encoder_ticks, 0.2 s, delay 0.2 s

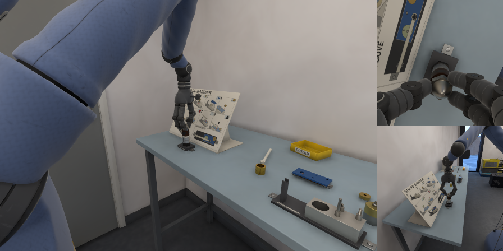R joints 135 0 -129 95 -48 42 -8, 741 131 118, -1 -1 -100, -98 -21 1, 20, tips 0 -22 176, 15 19 177, -15 22 178. Torso joints 533. Base. Camera 141 -574 389, 63 72 -28, 74 -67 -3
3587,2046,584,3124,1497,2530,1962,20,0,-22,176,15,19,177,-15,22,178,533,0,0,2048

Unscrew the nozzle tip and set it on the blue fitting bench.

3643,2006,496,3139,1644,2567,1456,5,0,-7,170,15,13,175,-15,10,175,533,0,0,2048
